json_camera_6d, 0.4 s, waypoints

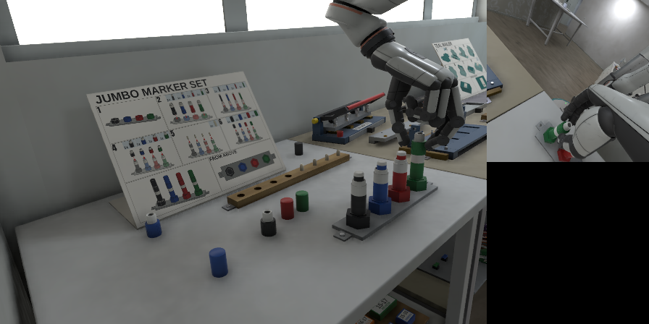R 352 -48 667, 8 95 31, 80 12 -58, 28, tips 21 42 176, 34 91 178, 9 92 177, -14 57 94, -31 55 84. Base. Camera 1167, -10 -94 -32
{"arm": {"position": [0.352, -0.048, 0.667], "rotation": [0.590, -0.294, 0.752, 0.804, 0.125, -0.582], "gripper": 0.028, "thumb": [0.021, 0.042, 0.176], "index": [0.034, 0.091, 0.178], "middle": [0.009, 0.092, 0.177], "ring": [-0.014, 0.057, 0.094], "little": [-0.031, 0.055, 0.084]}, "base": [0.000, 0.000, 0.000]}

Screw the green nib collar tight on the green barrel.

{"arm": {"position": [0.351, -0.048, 0.664], "rotation": [-0.275, -0.266, 0.924, 0.956, -0.177, 0.234], "gripper": 0.028, "thumb": [0.021, 0.043, 0.176], "index": [0.034, 0.091, 0.178], "middle": [0.009, 0.092, 0.177], "ring": [-0.014, 0.057, 0.094], "little": [-0.030, 0.055, 0.085]}, "base": [0.000, 0.000, 0.000]}
